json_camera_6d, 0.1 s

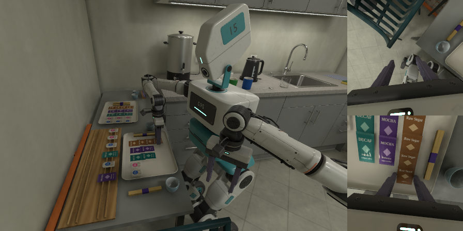R -96 144 1044, -4 88 48, -22 -48 85, 57. L 161 234 598, -5 88 48, -85 -29 45, 70. Base. Camera 650, 5 -88 -48
{"right": {"position": [-0.096, 0.144, 1.044], "rotation": [-0.974, 0.072, -0.215, -0.223, -0.478, 0.850], "gripper": 0.057}, "left": {"position": [0.161, 0.234, 0.598], "rotation": [-0.531, 0.382, -0.756, -0.846, -0.289, 0.448], "gripper": 0.070}, "base": [0.000, 0.000, 0.000]}

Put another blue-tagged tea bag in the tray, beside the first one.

{"right": {"position": [-0.096, 0.140, 1.042], "rotation": [-0.974, 0.071, -0.215, -0.223, -0.478, 0.850], "gripper": 0.068}, "left": {"position": [0.162, 0.234, 0.598], "rotation": [-0.531, 0.382, -0.756, -0.846, -0.289, 0.448], "gripper": 0.070}, "base": [0.000, 0.000, 0.000]}
